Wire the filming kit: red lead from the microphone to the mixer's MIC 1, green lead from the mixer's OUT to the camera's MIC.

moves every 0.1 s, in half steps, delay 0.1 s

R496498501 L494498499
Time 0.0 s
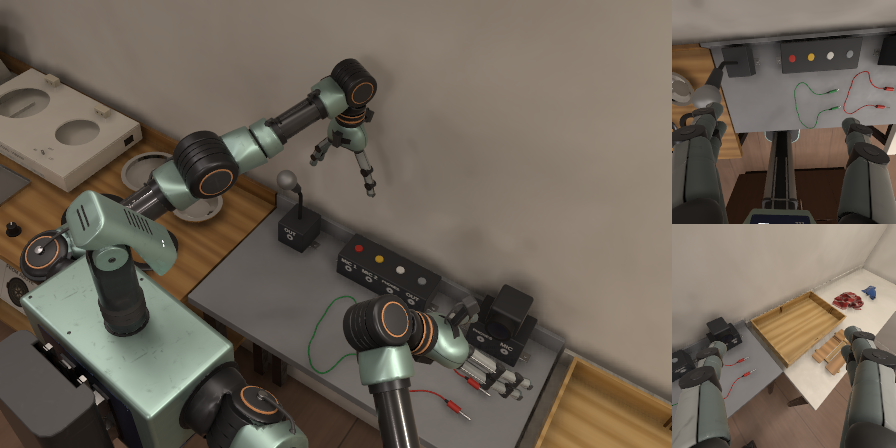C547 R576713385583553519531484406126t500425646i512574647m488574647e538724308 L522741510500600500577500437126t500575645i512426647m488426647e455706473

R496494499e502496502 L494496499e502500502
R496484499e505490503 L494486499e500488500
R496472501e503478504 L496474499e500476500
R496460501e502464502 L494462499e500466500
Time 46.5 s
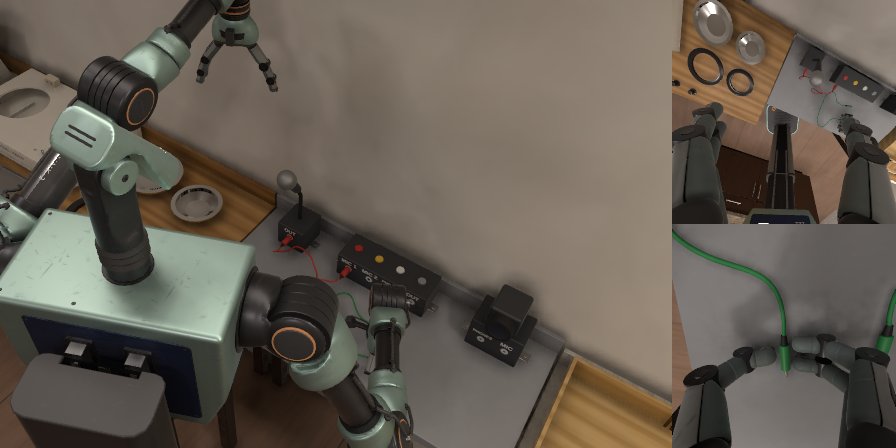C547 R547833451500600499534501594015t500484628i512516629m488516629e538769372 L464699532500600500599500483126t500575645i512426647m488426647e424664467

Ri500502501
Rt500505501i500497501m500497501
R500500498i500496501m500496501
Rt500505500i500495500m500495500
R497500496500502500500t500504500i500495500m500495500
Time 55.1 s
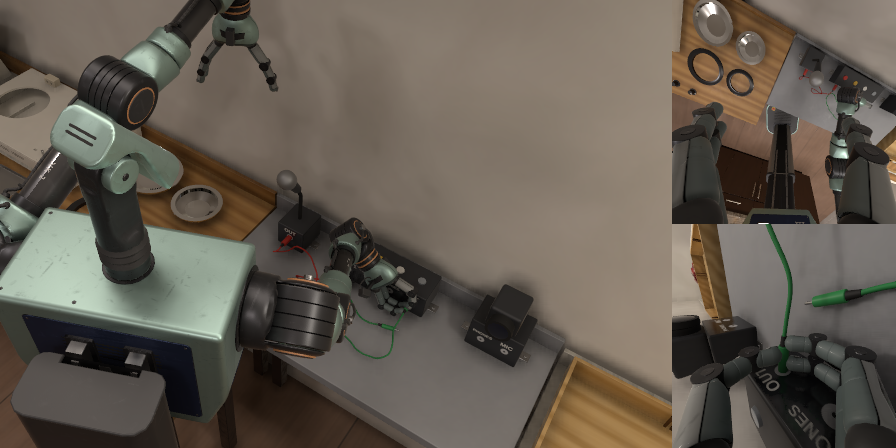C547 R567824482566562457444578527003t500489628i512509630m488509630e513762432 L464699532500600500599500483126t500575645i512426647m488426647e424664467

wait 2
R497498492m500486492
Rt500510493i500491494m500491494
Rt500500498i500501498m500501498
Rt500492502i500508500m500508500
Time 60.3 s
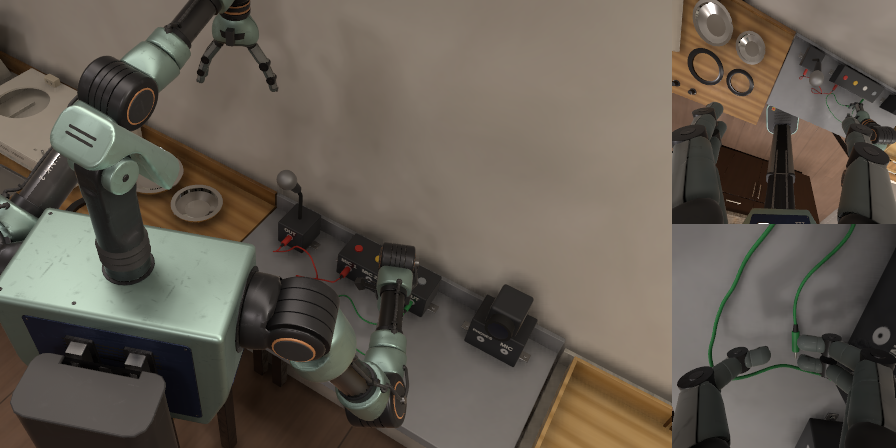C547 R552823471501600500530500595026t500478630i512521631m488521631e537770393 L464699532499600500599500483126t500575645i512426647m488426647e424664467

hold
hold
R500504502t500501500
R503514508500498500500t500504499i500498499m500498499
R506528513t500502500i500498500m500498500
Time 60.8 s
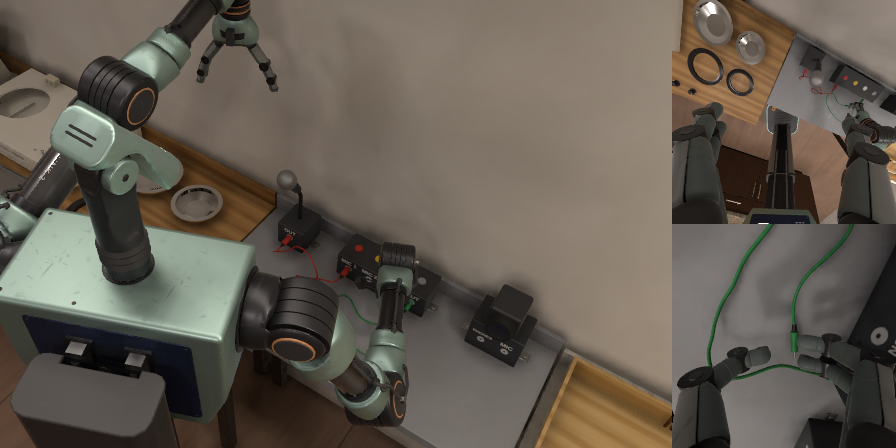C547 R552823472501600500530500595026t500478630i512521631m488521631e537770393 L464699532499600500598500483126t500575645i512426647m488426647e424664467

R509538517500498500500t500504498i500497499m500497499
R506538511t500507497i500494498m500494498
R500528502500500500500t500498500i500500501m500500501
R498518498t500497502i500501501m500501501
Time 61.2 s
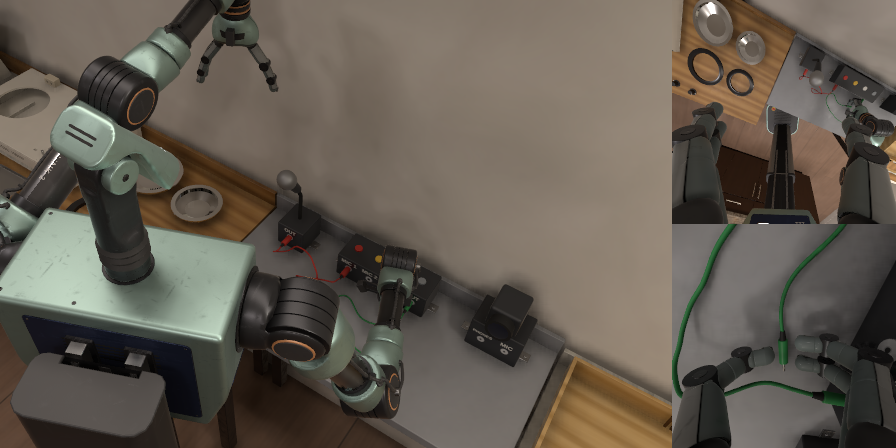C547 R554831475500600500528500596017t500484628i512517629m488517629e535770397 L464699532499600500598500483126t500575645i512426647m488426647e424664467

R498508498
hold
hold
Rt500504501i500497501m500497501
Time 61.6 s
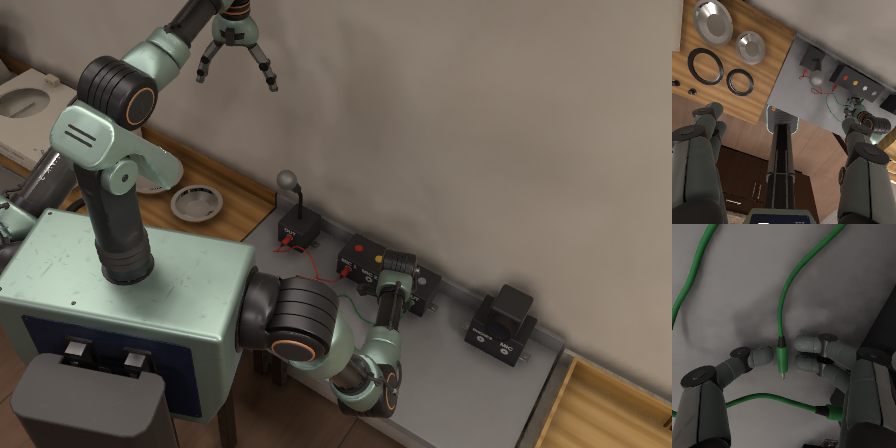C547 R554833475500600500529500596020t500481629i512518630m488518630e534771398 L464699532500600500598500483126t500575645i512426647m488426647e424664467

Rt500505501i500496501m500496501
Ri500496500m500495500
Rt500503500i500495500m500495500
Rt500503500i500495500m500495500
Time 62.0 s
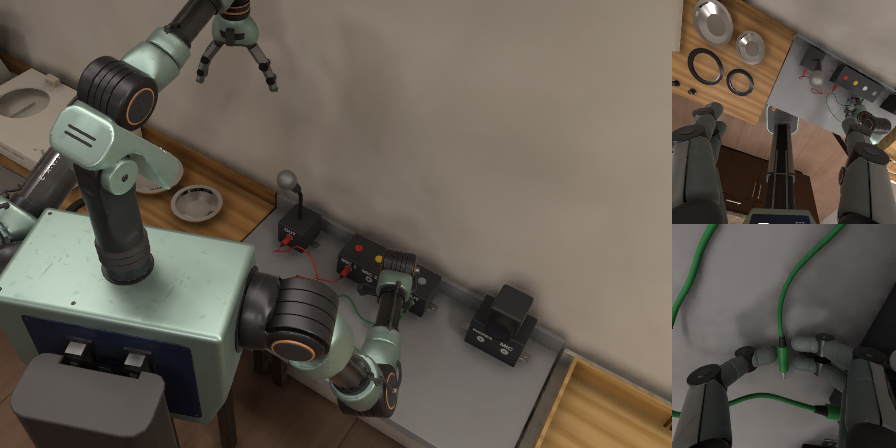C547 R554833475500600500529500596012t500486629i512515630m488514630e534771398 L464699532500600500598500483126t500575645i512426647m488426647e424664467

Ri500495500m500495500
Rt500498500i500495500m500501500
Rt500502498i500498499m500498499
Rt500509494i500494496m500493496
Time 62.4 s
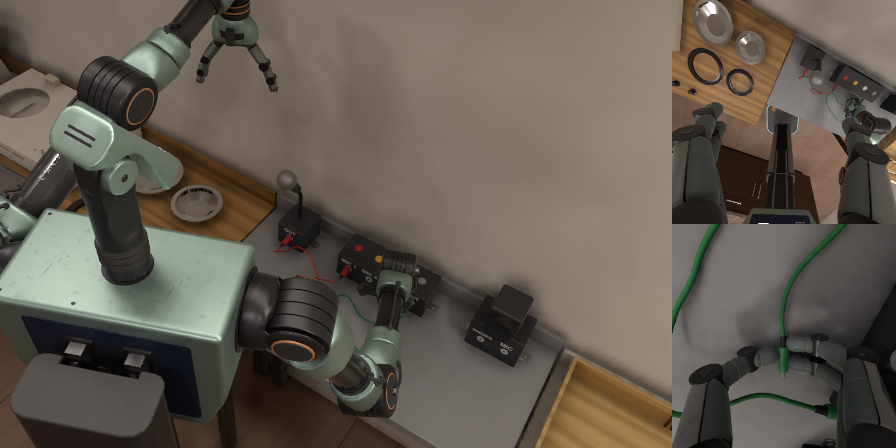C547 R554833475500600500529500596007t500487629i512510631m488511631e534771398 L464699532500600500598500483126t500575645i512426647m488426647e424664467

Rt500515490i500490493m500488493
Rt500515490i500489493m500488493
Rt500515491i500488493m500487493
hold
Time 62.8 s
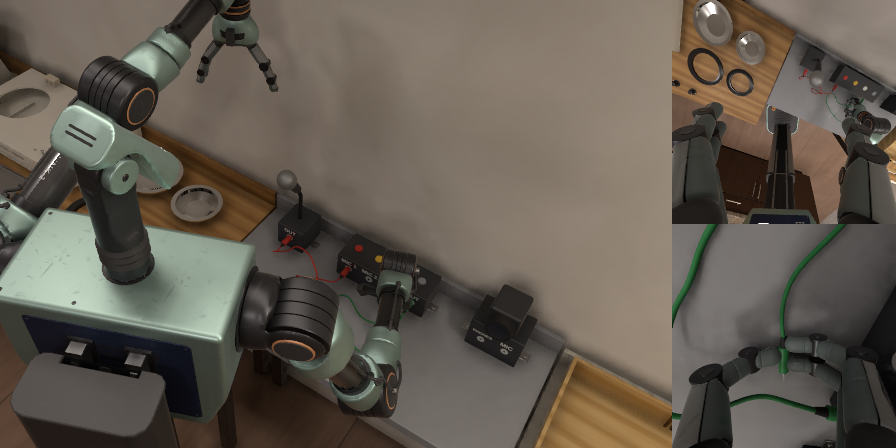C547 R554834475500600500529500596003t500489627i512509629m488510629e534771398 L464699532499600500598500483126t500575645i512426647m488426647e424664467

hold
R498496498i500487493m500486493
R498490498
R498474498
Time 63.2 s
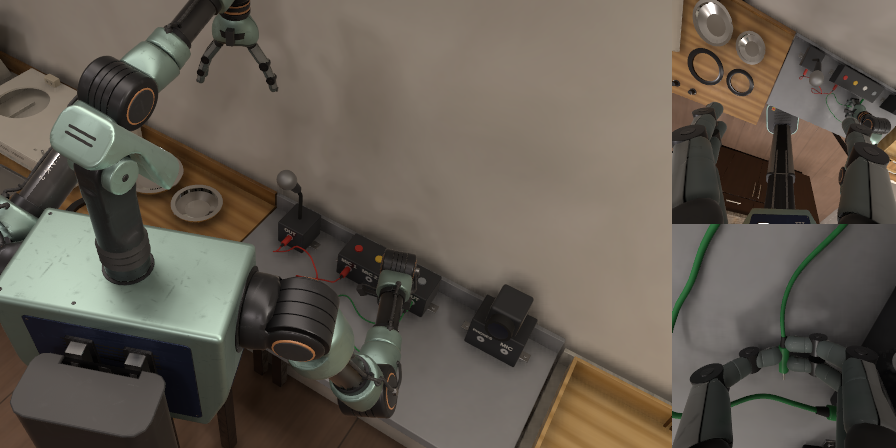C547 R554833475500600500529500596003t500489628i512509630m488510630e534771398 L464699532499600500598500483126t500575645i512426647m488426647e424664467

R495458495
R485446482
R475446469500498502500
R473458470503486508500
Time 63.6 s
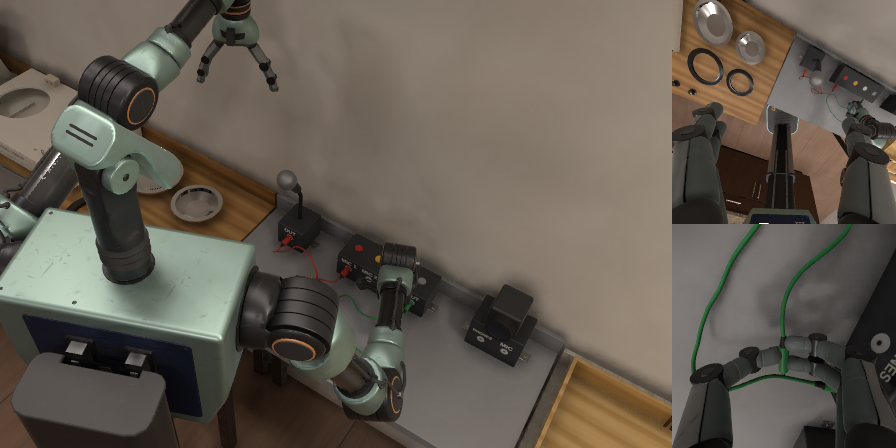C547 R552824473500600500529500596003t500489628i512509630m488509630e536770395 L464699532499600500598500483126t500575645i512426647m488426647e424664467

R476476477506472513500
R478492487507466517500
R479500493509466519500
R479502493511468519500
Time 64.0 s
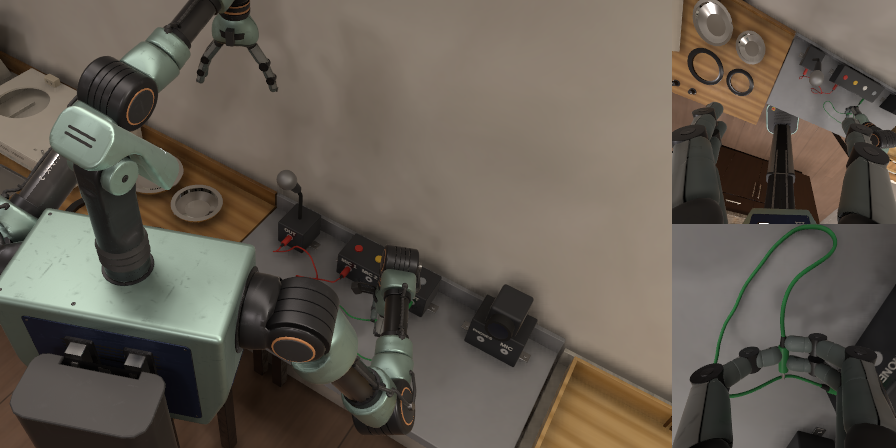C547 R547820469492600503512498599003t500489628i512509630m488509630e540768389 L464699532500600500598500483126t500575645i512426647m488426647e424664467

R479502493512468516500
R478498491512468516500
R477496491513470518500
R479494493515470518500
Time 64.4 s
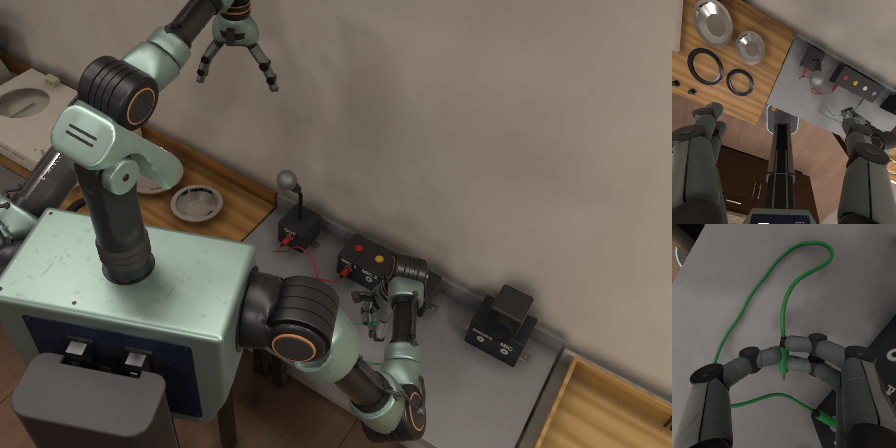C547 R542821468476597508486488598003t500489628i512509630m488509630e544766384 L464699532500600500598500483126t500575645i512426647m488426647e424664467

R479494493517470518500
R478492491519470518500
R479488493521472517500
R479486493521474517500
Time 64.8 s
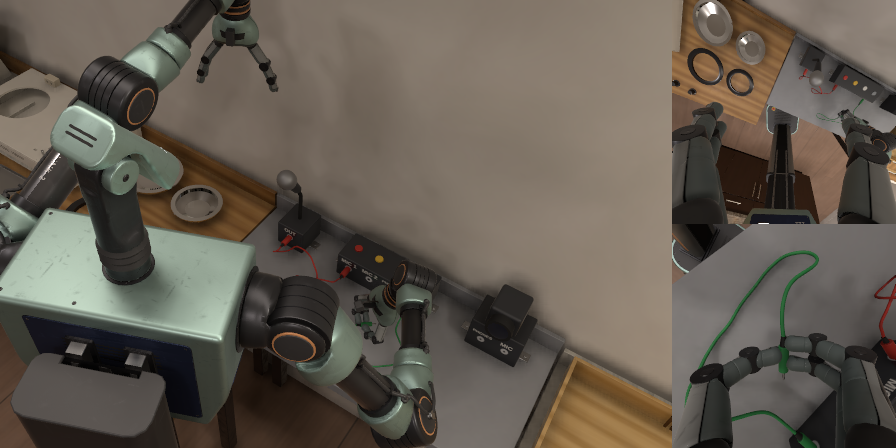C547 R538820467463592512469475592003t500489628i512509630m488509630e548764380 L464699532500600500598500483126t500575645i512426647m488426647e424664467

R479482493523474517500
R481480493524474515500
R481478495526476514500
R483478496527478516500
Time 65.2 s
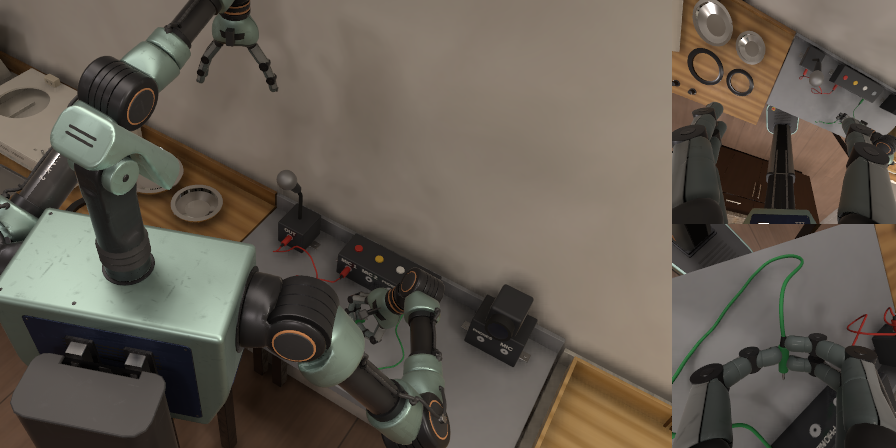C547 R533816466448583519455454576003t500489628i512509630m488509630e552760376 L464699532500600500598500483126t500575645i512426647m488426647e424664467

R485474496529478516500
R487474496528482514500
R488474498526486512500
R492478499522488509500
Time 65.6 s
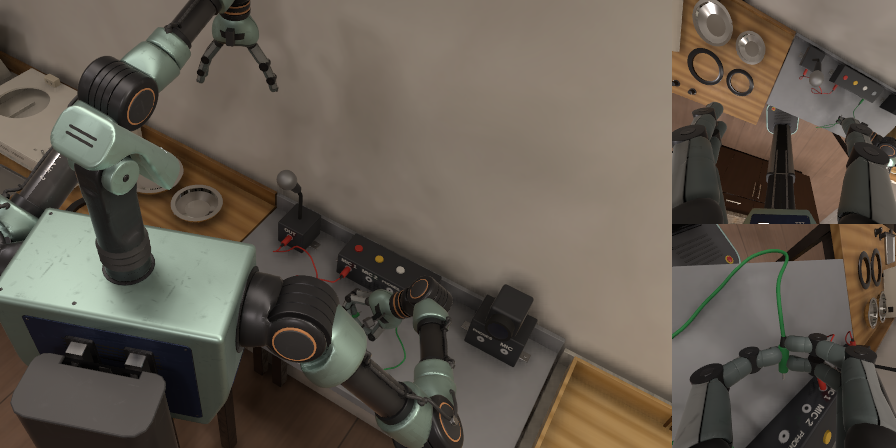C547 R530811465436572527451435558003t500489628i512509630m488509630e556756372 L464699532499600500598500483126t500575645i512426647m488426647e424664467

R494484499515492506500
R496490499
R498496498502500502500
R498498498
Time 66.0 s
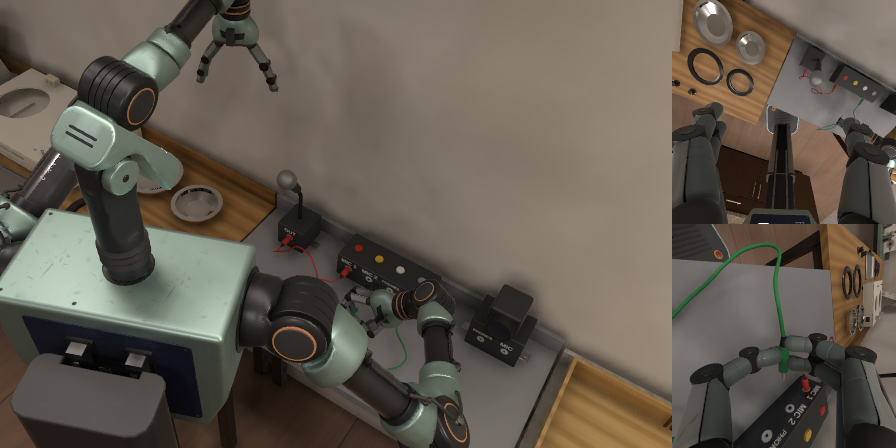C547 R529808466432567530451428549003t500489628i512509630m488509630e558754371 L464699532499600500598500483126t500575645i512426647m488426647e424664467

hold
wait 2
B499498500
B496490500
B492480501
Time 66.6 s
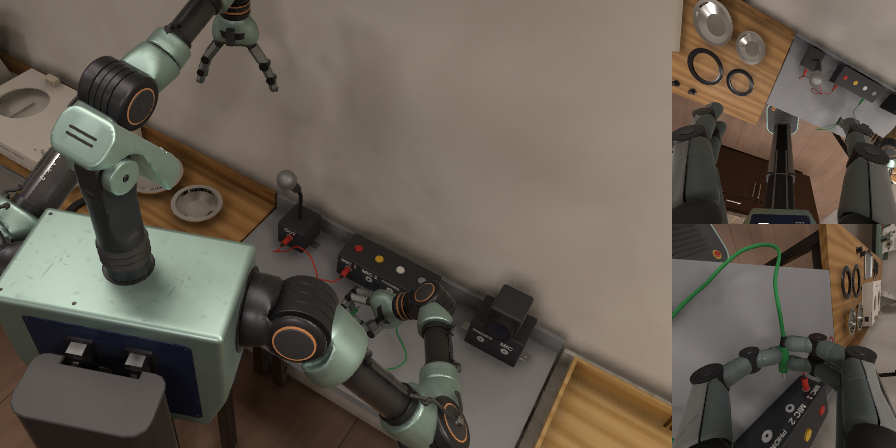C547 R529808466432566530451428549003t500489628i512509630m488509630e558754370 L464699532500600500598500483126t500575645i512426647m488426647e424664467

B488469501
B484460500
B480451500
B477445500
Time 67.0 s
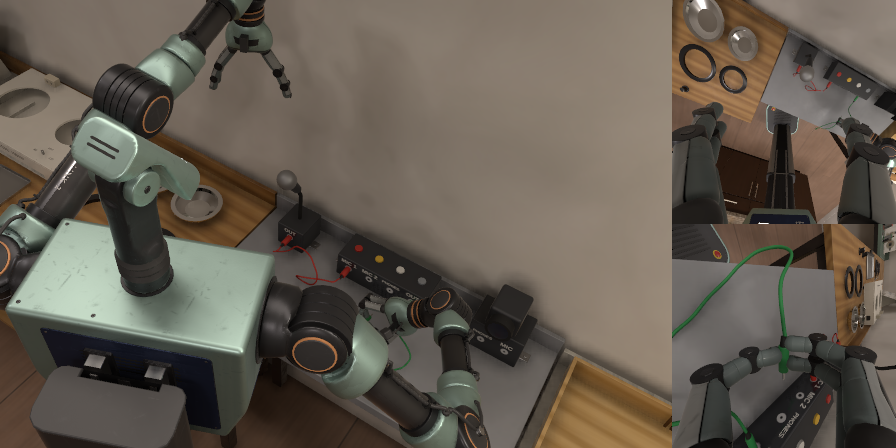C547 R537808461432567530451428549003t500489628i512509630m488509630e569753364 L471699527500600499599500483126t500575645i512426647m488426647e435664460

B476441500
B476441500
B475440501
B475440501
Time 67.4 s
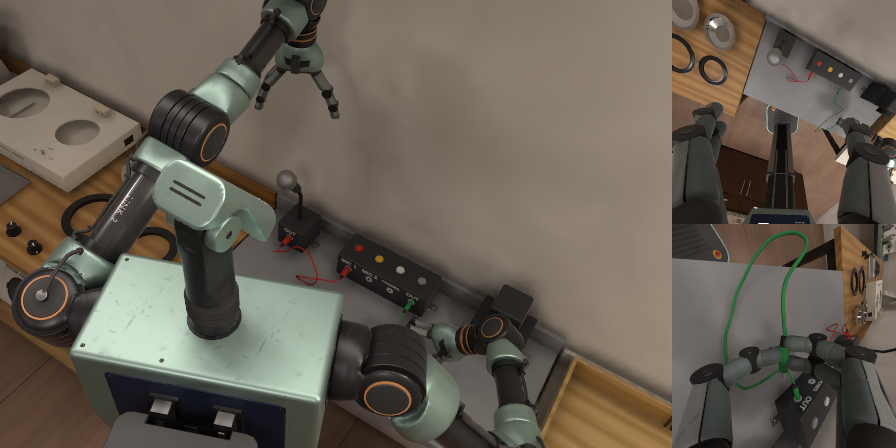C547 R564808444431566530451428549003t500489628i512509630m488509630e592754349 L499699510499600500599501483126t500575645i512426647m488426647e458664446

B477443500
B479448500
B482455500
B485462500
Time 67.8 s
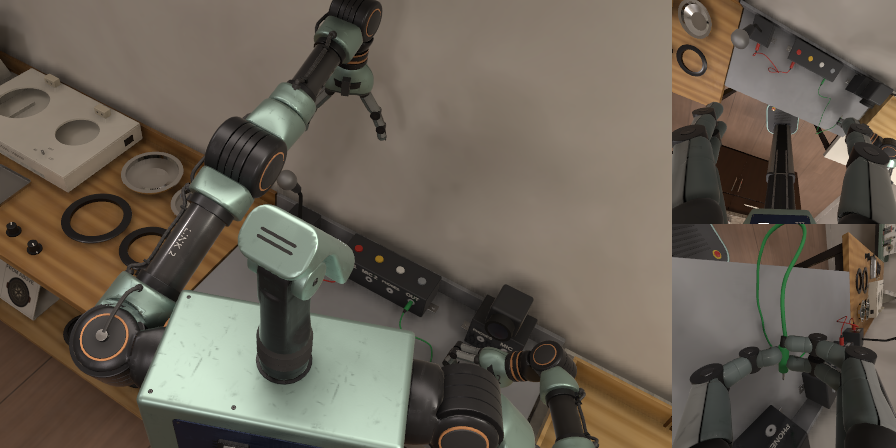C547 R586808430431566530451427549003t500489628i512509630m488509630e614754336 L521699496499600500599501483126t500575645i512426647m488426647e480664432

B489472500
B493483500
B497493500
hold
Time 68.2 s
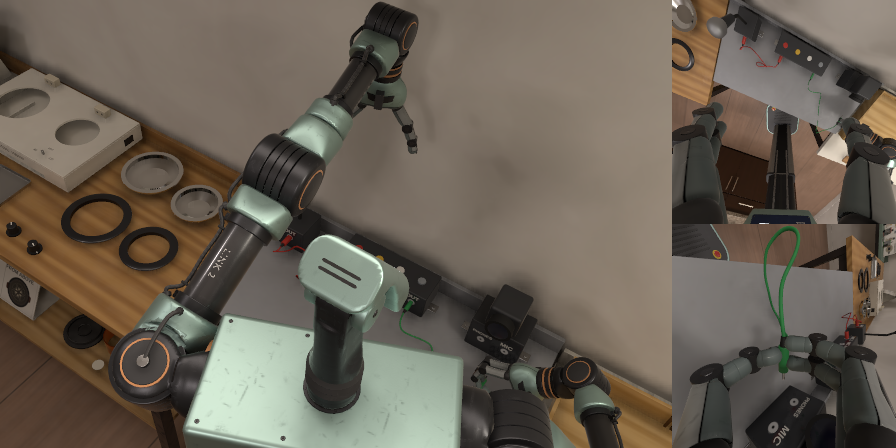C547 R598808423431566530451427549003t500489628i512509630m488509630e626754329 L533699489499600500599501483126t500575645i512426647m488426647e492664425

hold
hold
hold
hold
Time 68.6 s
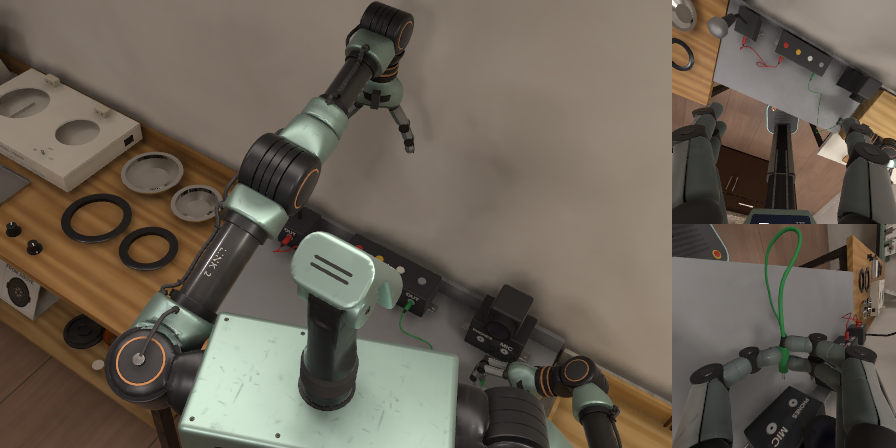C547 R597808424432567530451428549003t500489628i512509630m488509630e626754328 L531700490500600499599500483126t500575645i512426647m488426647e492664425

R507504505504500501500 L499498492
R513512518510498501500
R526526539518496501500
R543540556527496502500
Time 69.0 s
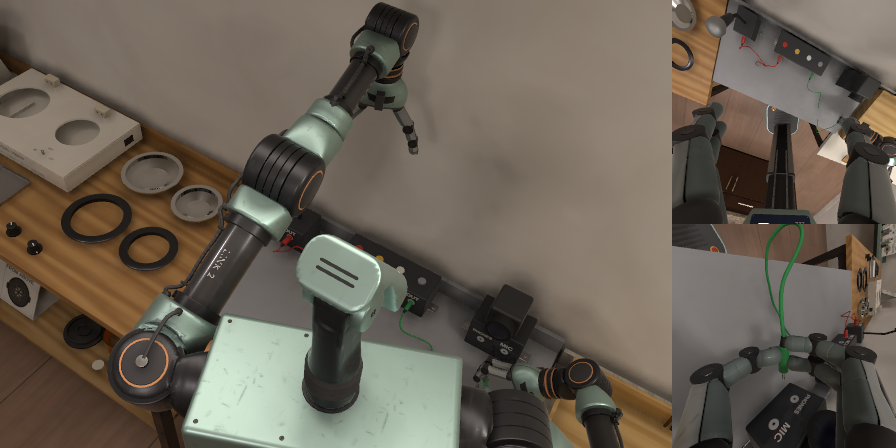C547 R599809424431565531452426547003t500489628i512509630m488509630e625755330 L533699489499600500599501483126t500575645i512426647m488426647e492664424

R550548566533496503500
R547546560531496502500
R533536548522498501500
R521526533512500498500
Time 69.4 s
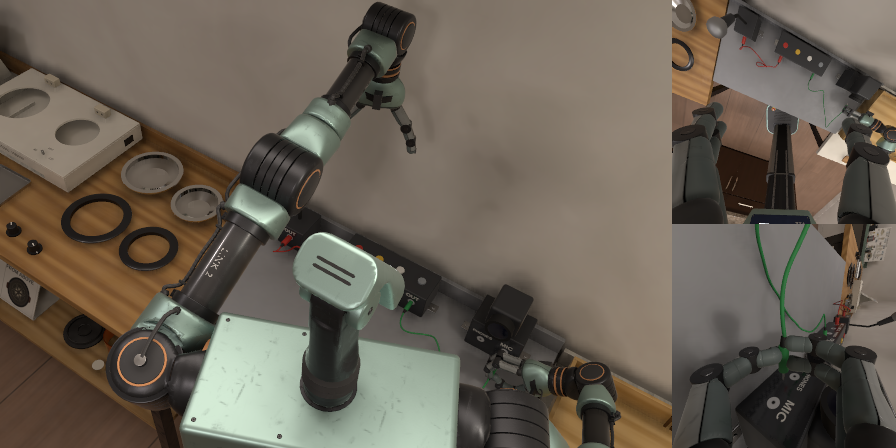C547 R608818437428556541452417530003t500489628i512509630m488509630e619762345 L532699490500600500599500483126t500575645i512426647m488426647e492664424

R511514519
R503506508
R500500502
hold
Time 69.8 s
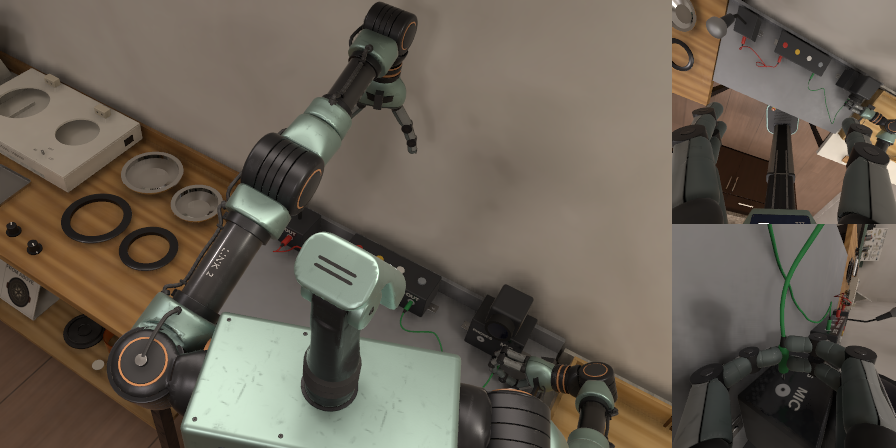C547 R613823444428553545452415523003t500489628i512509630m488509630e617763354 L532699489500600500599500483126t500575645i512426647m488426647e492664424

hold
hold
hold
R503496506500500502500
R508496513498498502500
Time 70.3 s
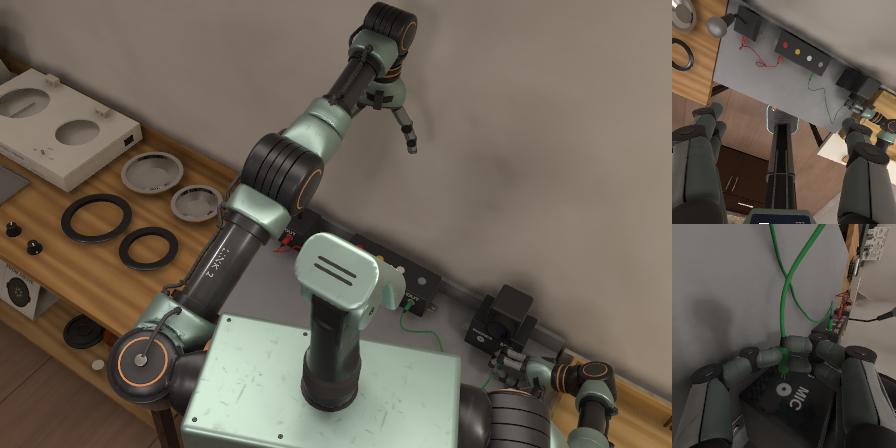C547 R613823444428553545452415523003t500489628i512509630m488509630e617763354 L532699489499600500599500483126t500575645i512426647m488426647e492664424

R508496513
R503496510
R503496508
R503498506
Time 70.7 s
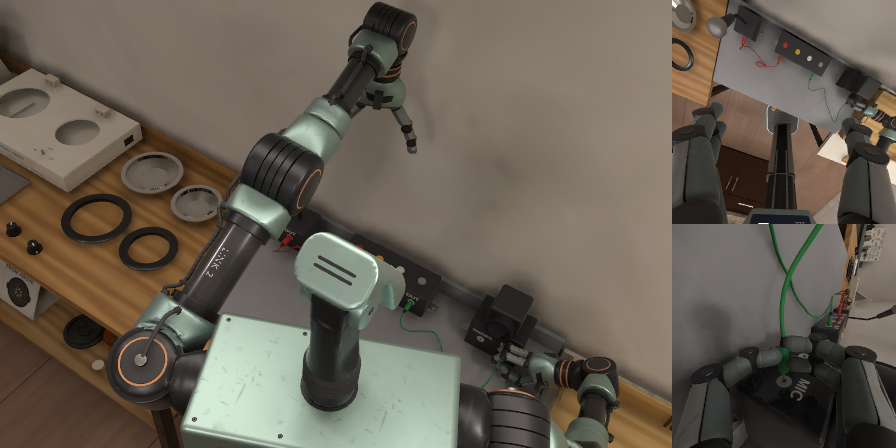C547 R615823447427553544453415523003t500489628i512509630m488509630e617761360 L532699490499600500599500483126t500575645i512426647m488426647e492664424

R503498506
R503498506t500516490i500486492m500486492
R503496506
hold
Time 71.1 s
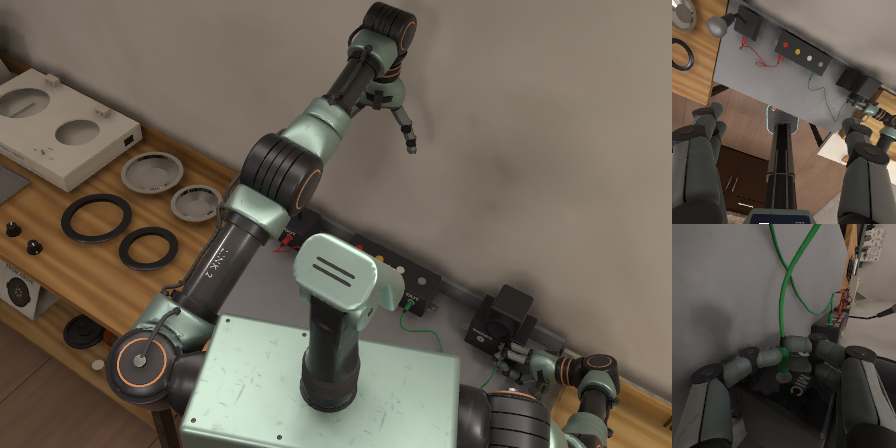C547 R616823448427553544453415523003t500489628i512509630m488510630e616761363 L532699489500600500599500483126t500575645i512426647m488426647e492664424

hold
hold
R503496506 L495500497
R503496510
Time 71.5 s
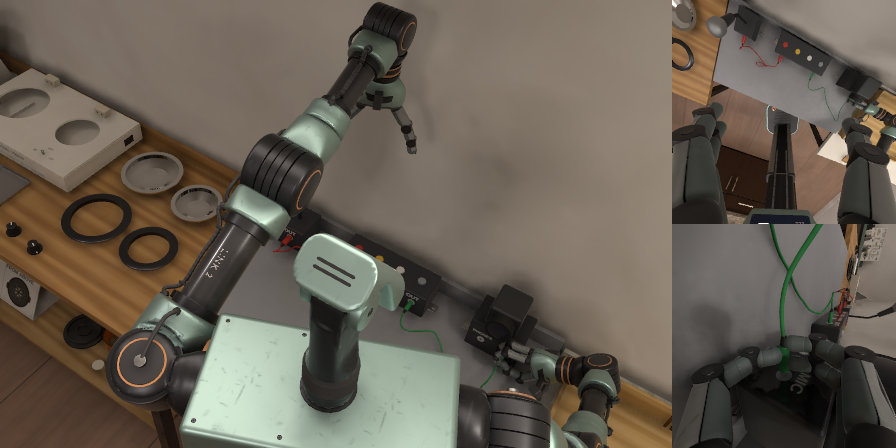C547 R616823449427553544453415523003t500490629i512509631m488510630e616761363 L532699489499600500599500483126t500575645i512426647m488426647e492664424

R506496511
R508496515
R511496519
R513496520
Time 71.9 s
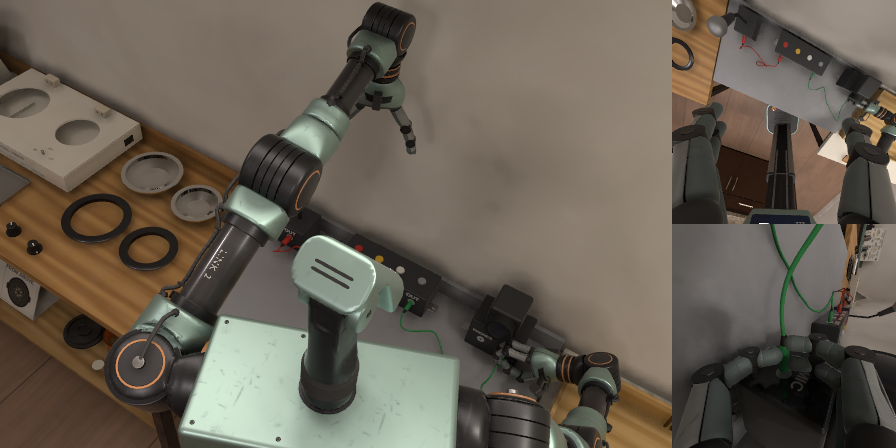C547 R616823450427553543453415523003t500490629i512509631m488510630e616760366 L532699489500600500599500483126t500575645i512426647m488426647e492664424

hold
hold
hold
hold
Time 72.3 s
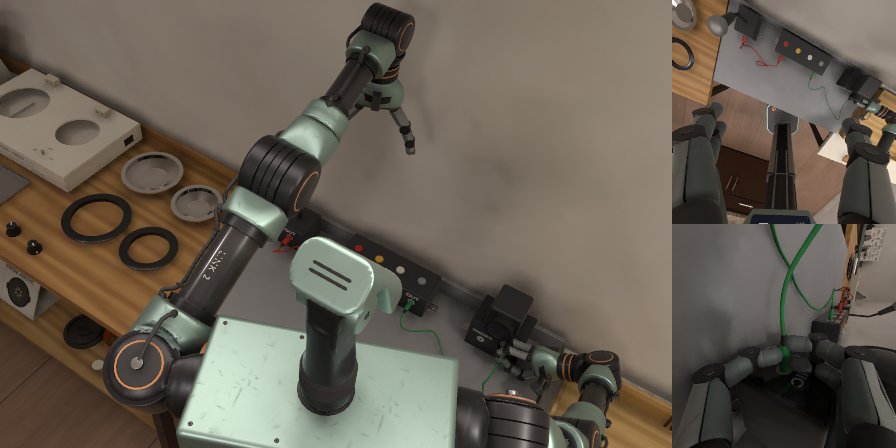C547 R617823450427553543453415523003t500490629i512509631m488510630e616758369 L531699488500600500599500483126t500575645i512426647m488426647e492664424

R505496509
R503496504
R500496500
R497496494
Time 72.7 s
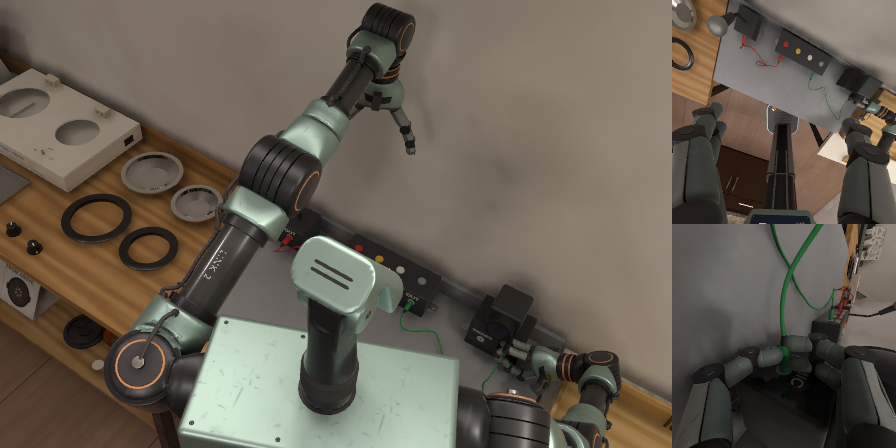C547 R617823450427553544453415523003t500490629i512509631m488510630e616759367 L532700489500600500599500483126t500575645i512426647m488426647e492665424

hold
hold
hold
hold
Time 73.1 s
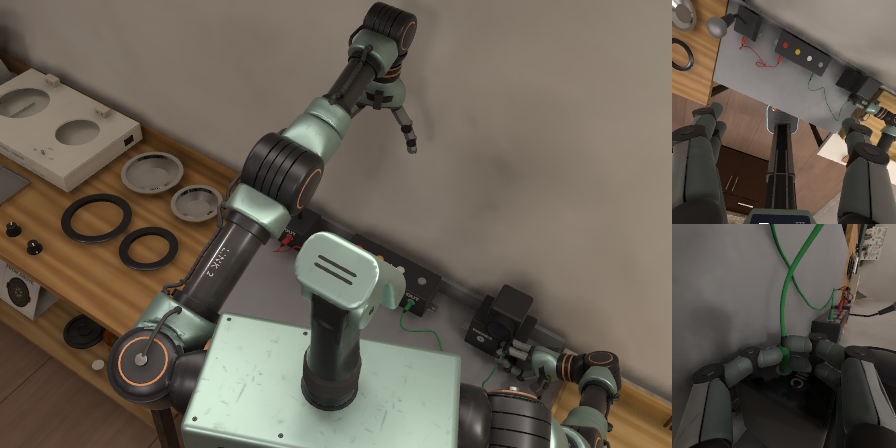C547 R617823450427553544453415523003t500490629i512509631m488510630e617760365 L532699490499600500599500483126t500575645i512426647m488426647e492664424

hold
hold
R495496495
hold
hold
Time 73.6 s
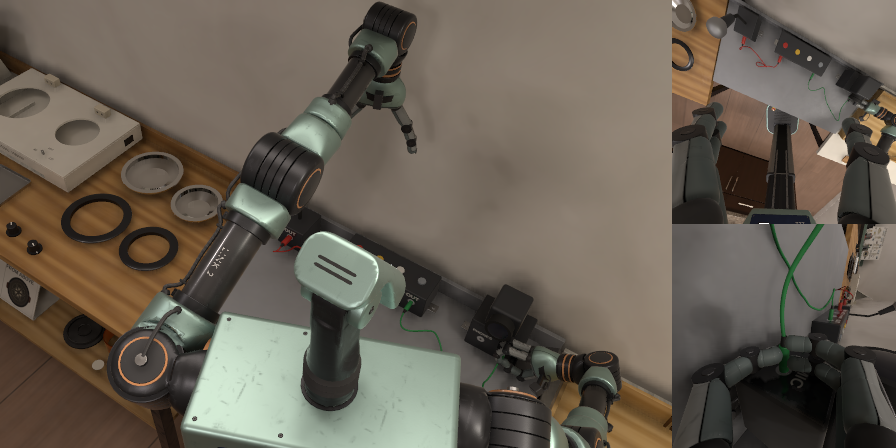C547 R617823450427553544453415523003t500490629i512509631m488510630e617760365 L532699490499600500599500483126t500575645i512426647m488426647e492664424

hold
Rm500485491
Rt500510493i500491494m500490494
Rt500500498i500501498m500500498
Rt500492502i500508500m500507500
Rt500491502i500509500m500509500
Rt500491502i500508501m500509501
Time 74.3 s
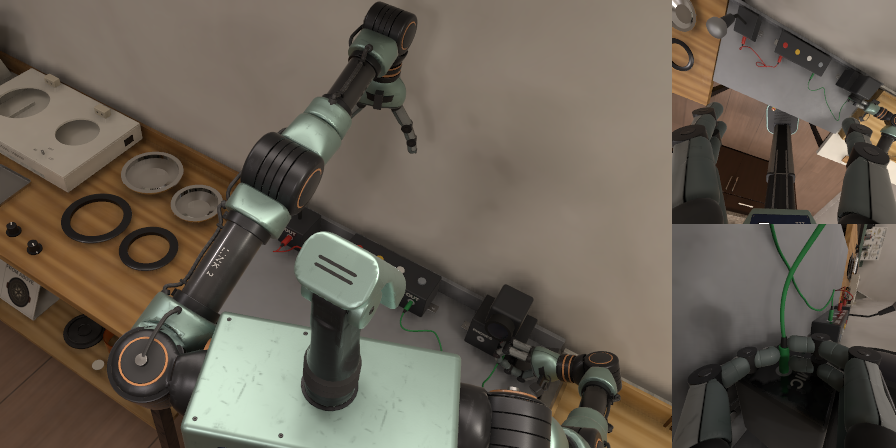C547 R617823450427553544453415523007t500487629i512511630m488512630e617760364 L532699490499600500599500483126t500575645i512426647m488426647e492664424

Rt500497499i500503500
R496496499t500500499m500505500
Rt500498499i500502500m500506500
R499492496t500490500i500511500m500515499
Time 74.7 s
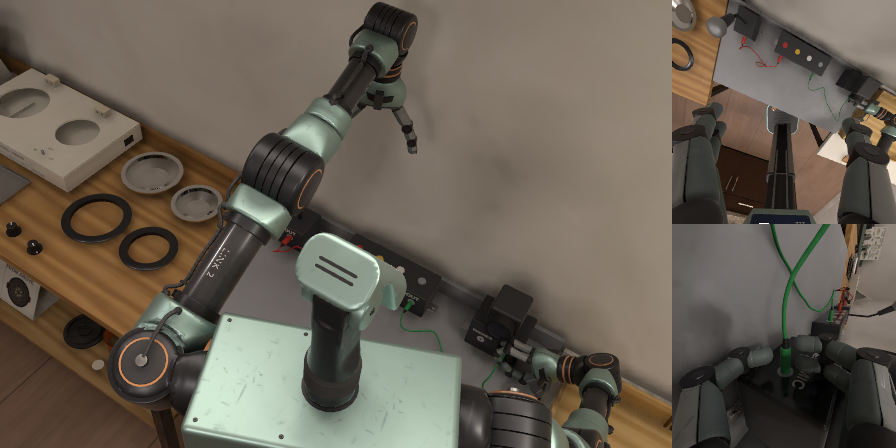C547 R617823449427552544453415523021t500480629i512518631m488519631e616760364 L532699489499600500599500483126t500575645i512426647m488426647e492664424

R505486489t500489501i500512500m500517499
R507474477m500516499
R503460463t500494501i500504500m500513500
R484448456t500498500
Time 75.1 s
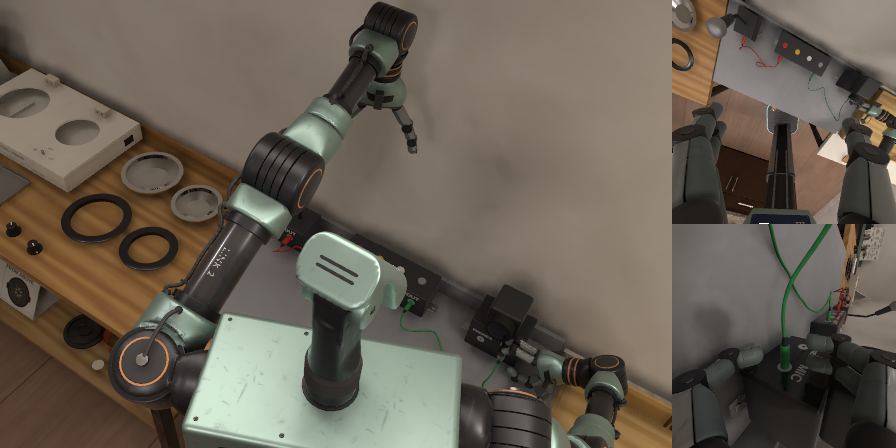C547 R619821446427553544453415524043t500470630i512529631m488531629e618760361 L533699490499600499599500483126t500575645i512426647m488426647e492664424

R459442455t500500499
R443442454m500499501
R437444455m500493501
R433442453m500492501
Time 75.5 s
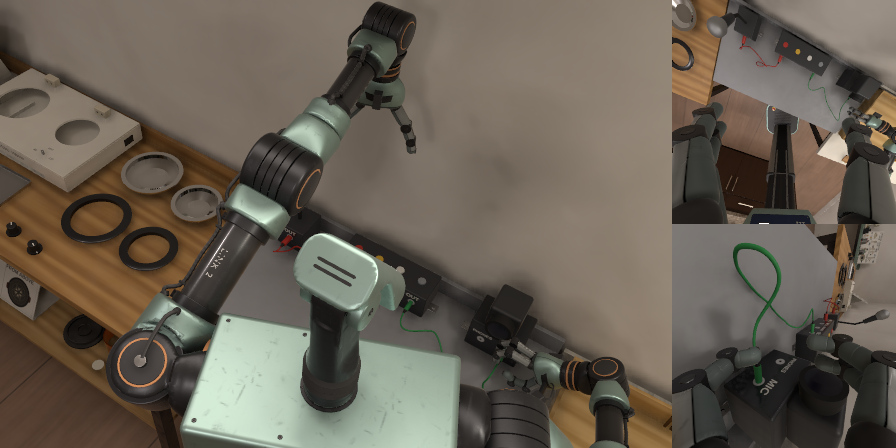C547 R610809437428553544452415524048t500469629i512530631m488537630e623758342 L532699489500600500599500483126t500575645i512426647m488426647e492664424

R433442455
R437448459m500497500
R442452462
R458464472
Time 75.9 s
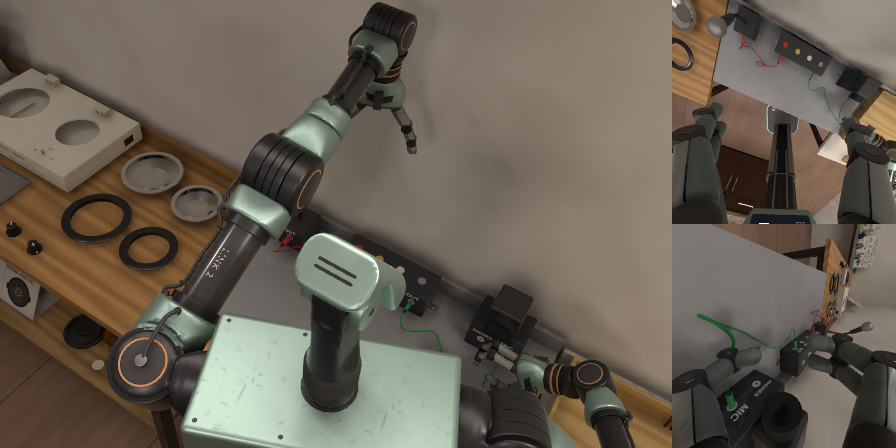C547 R596798428428553544452415524044t500469629i512530631m488531631e630749326 L532699489499600500599500483126t500575645i512426647m488426647e492664424

R473478482
R484488490
hold
hold
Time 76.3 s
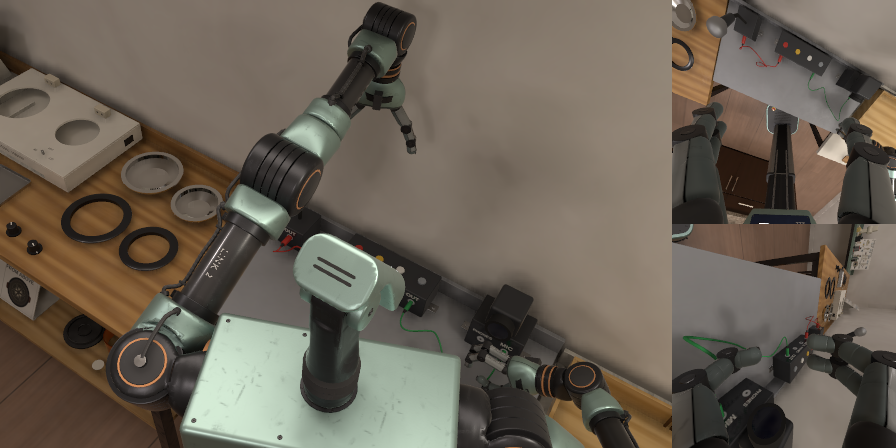C547 R591794425427553544453415524044t500469629i512530631m488530630e634742322 L532699489500600500599500483126t500575645i512426647m488426647e492664424

hold
hold
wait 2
R500498500
hold
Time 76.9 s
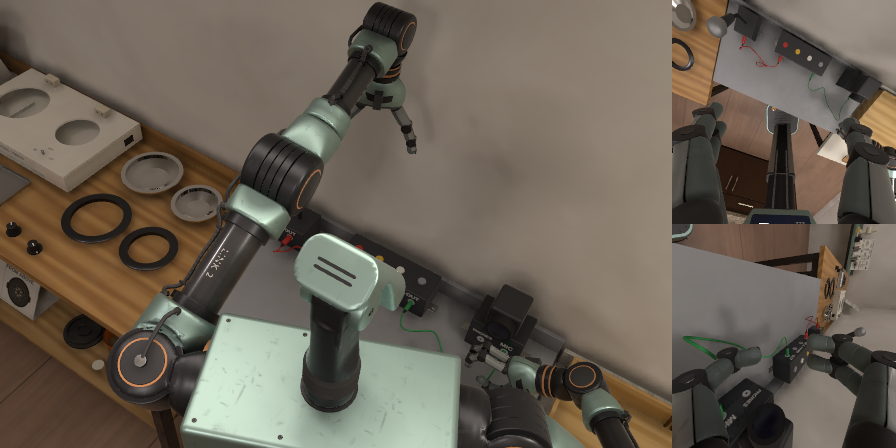C547 R592794425427553544453415523044t500469629i512530631m488530630e634742322 L532699489500600500599500483126t500575645i512426647m488426647e492664424

hold
hold
hold
hold
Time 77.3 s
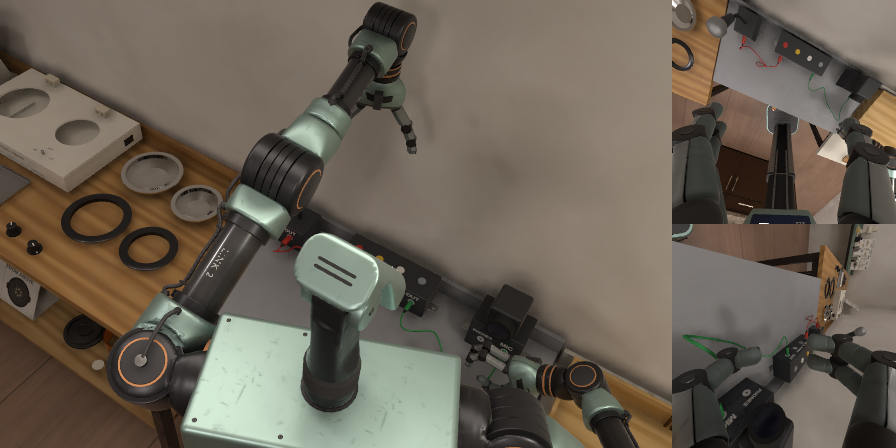C547 R592794425427553544453415523044t500469629i512530631m488530630e634742322 L532699489499600500599500483126t500575645i512426647m488426647e492664424

hold
hold
hold
hold
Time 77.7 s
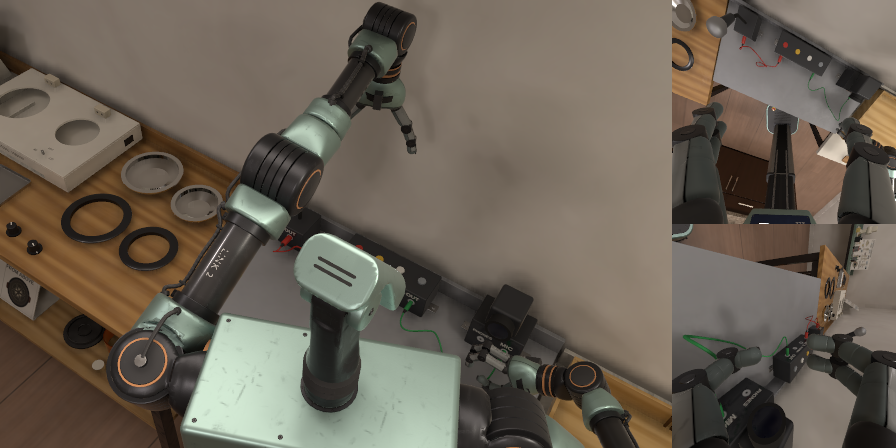C547 R592794425427553544453415523044t500469629i512530631m488530630e634742322 L532699489499600500599500483126t500575645i512426647m488426647e492664424

done
